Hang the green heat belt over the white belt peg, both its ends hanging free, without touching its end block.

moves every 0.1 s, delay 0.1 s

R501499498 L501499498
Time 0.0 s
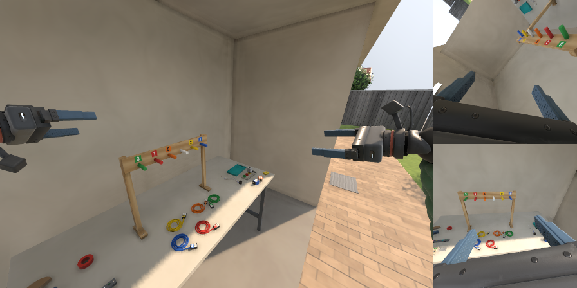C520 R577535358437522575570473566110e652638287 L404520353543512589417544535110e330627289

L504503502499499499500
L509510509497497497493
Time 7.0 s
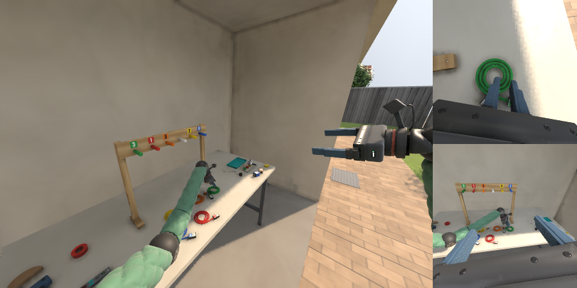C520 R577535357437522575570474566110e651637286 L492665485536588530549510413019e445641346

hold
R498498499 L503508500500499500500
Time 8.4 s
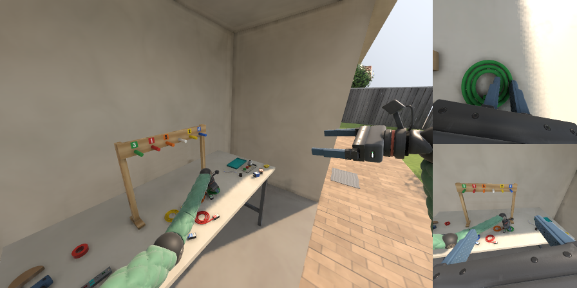C520 R576535358437522575570473566110e650637287 L498680488535588533554510416019e449640347

L509502494
L515502489
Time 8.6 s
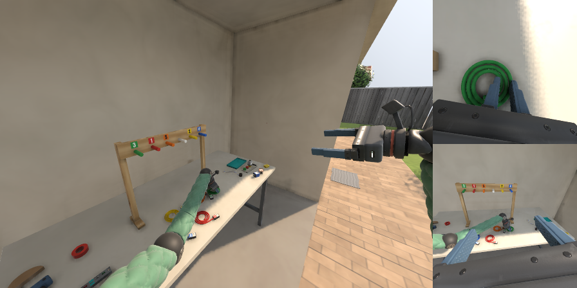C520 R576535358437522575570474566110e650637287 L498680488535588533554510416018e450640346

L519502486500500500503
L520502486499500500503
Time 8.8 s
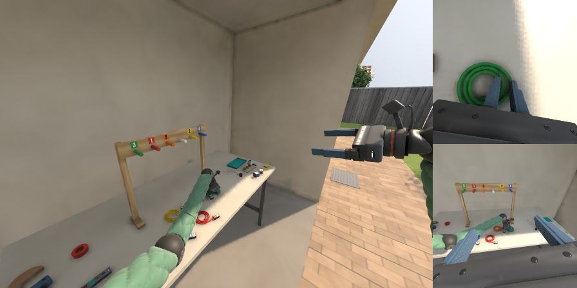C520 R577535358437522575570474566110e651637286 L501680486535588533554510416018e451642345

L517501488499500500503
L511497491
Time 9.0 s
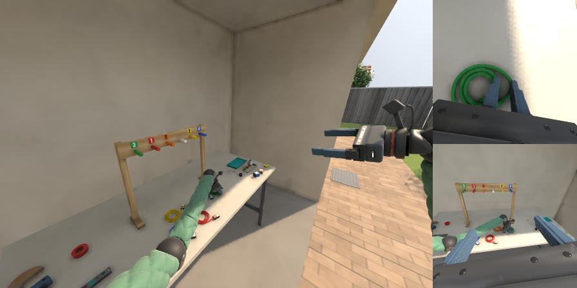C520 R577535358437522575570474566110e651637286 L505680483535588533554510416020e452644343

L505493493
L503495494497500497500
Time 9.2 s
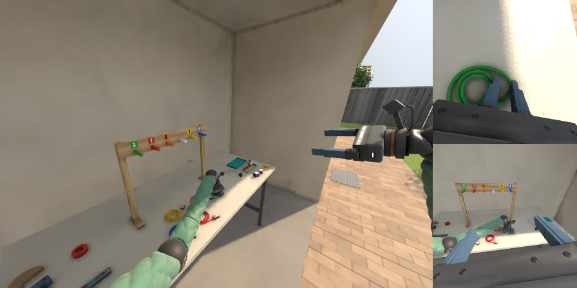C520 R576535358437522575570474566110e650637286 L508680482534588532554510416021e453645342

L502499493494500495500
L501504495495500496500
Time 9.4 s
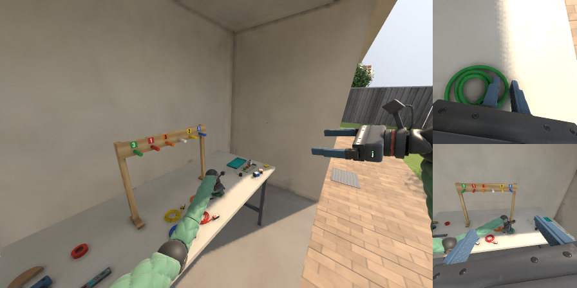C520 R576535357437522575570474566110e650637286 L508679480536588531554507416021e454645342

L500508497
L499507498
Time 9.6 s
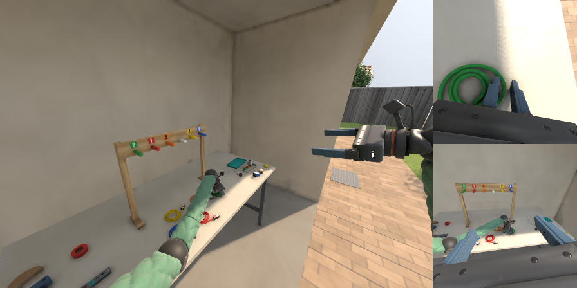C520 R576535357437522575570474566110e650637286 L509680479539588527554502416021e454644342

L499504498
hold
